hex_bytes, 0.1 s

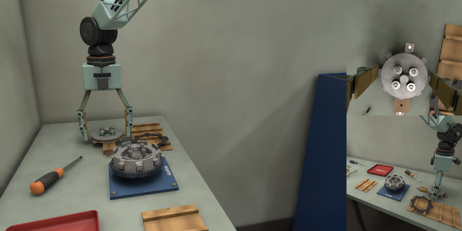R -231 363 885, 0 100 0, 97 0 24, 127. Base. Camera 395, 0 32 95, 100 0 0

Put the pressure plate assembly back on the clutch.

8018007D980080080055C800800800
